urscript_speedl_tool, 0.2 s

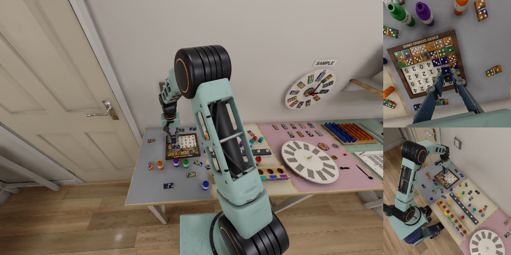R -110 604 505, -1 100 0, -99 -1 -12, 23. Base. Head -3 45. Camera 1500, 0 71 71, 100 0 0

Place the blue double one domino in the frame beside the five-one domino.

speedl(in_tool([0.001, -0.004, 0.015, 0.00, 0.00, 0.00]), a=5)
rq_move(217)
set_base([0.000, 0.000, 0.00])
set_head([0.00, 0.00])
